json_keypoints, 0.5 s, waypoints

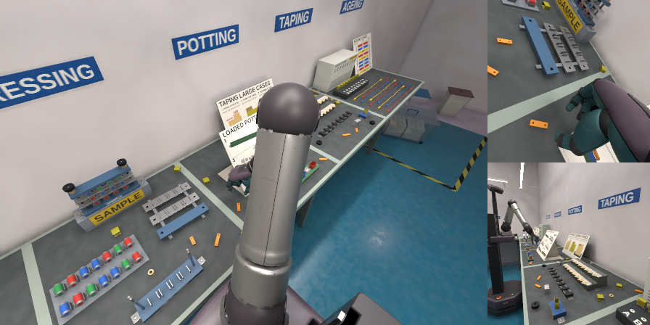R 385 -268 90, 0 0 -100, 84 54 0, 22, tips 15 21 124, 15 73 125, 7 43 74, -10 40 66, -21 39 60. Base. Head -45 44. Camera -1 94 759, 51 -51 -70, -71 -70 0
{"arm": {"points": [384.9, -267.5, 209.9, 367.1, -279.4, 90.0, 402.8, -256.7, 89.9], "thumb": [14.9, 20.8, 124.3], "index": [15.4, 73.0, 124.9], "middle": [6.5, 43.1, 74.4], "ring": [-9.6, 40.5, 65.8], "little": [-21.1, 38.7, 59.6]}, "base": [0.0, 0.0, 0.000], "head": [-0.789, 0.768]}

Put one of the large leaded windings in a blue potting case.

{"arm": {"points": [384.7, -267.0, 210.0, 366.9, -278.9, 90.1, 402.4, -256.3, 90.0], "thumb": [15.0, 20.9, 124.2], "index": [15.4, 73.1, 124.9], "middle": [6.5, 43.2, 74.5], "ring": [-9.6, 40.6, 65.1], "little": [-20.9, 38.6, 59.6]}, "base": [-1.1, -18.9, 0.000]}
